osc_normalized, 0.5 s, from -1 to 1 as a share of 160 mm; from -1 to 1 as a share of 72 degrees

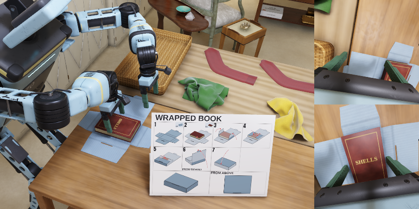R 452 44 46, 16 0 -99, 0 -100 0, 110. L 548 203 77, 17 -9 -98, 0 -100 9, 110. Base. Camera 905 -794 991, -23 71 -67, 94 35 4

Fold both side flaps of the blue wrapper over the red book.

[-0.592, -0.019, 0.045, -0.002, 0.107, 0.000, -1.00, 0.181, -0.430, -0.116, 0.035, -0.085, 0.000, -1.00, 0.000, 0.000, 0.000]
